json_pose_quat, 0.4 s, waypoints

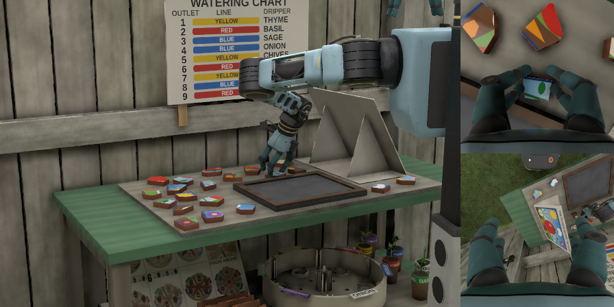R 443 -36 504, 0 0 -100, 0 100 0, 112, tips 19 -66 131, 19 66 131, -19 66 131, -19 -66 131. L 555 345 37, 27 28 -92, 70 -71 0, 20, tips 19 20 129, 19 -16 128, -19 -29 131, -19 29 131. Base. Camera -1341 700 545, 97 -12 -23, -12 -99 -1
{"right": {"position": [0.443, -0.036, 0.504], "rotation": [0.001, 0.000, -1.000, 0.001], "gripper": 0.112, "thumb": [0.019, -0.066, 0.131], "index": [0.019, 0.066, 0.131], "middle": [-0.019, 0.066, 0.131], "ring": [-0.019, -0.066, 0.131]}, "left": {"position": [0.555, 0.345, 0.037], "rotation": [0.077, -0.906, -0.373, -0.183], "gripper": 0.020, "thumb": [0.019, 0.020, 0.129], "index": [0.019, -0.016, 0.128], "middle": [-0.019, -0.029, 0.131], "ring": [-0.019, 0.029, 0.131]}, "base": [0.000, 0.000, 0.000]}

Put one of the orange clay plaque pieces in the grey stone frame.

{"right": {"position": [0.442, -0.036, 0.504]}, "left": {"position": [0.551, 0.338, 0.063], "rotation": [0.069, -0.922, -0.334, -0.186], "gripper": 0.038, "thumb": [0.019, 0.028, 0.131], "index": [0.019, -0.027, 0.131], "middle": [-0.019, -0.025, 0.131], "ring": [-0.019, 0.025, 0.131]}}
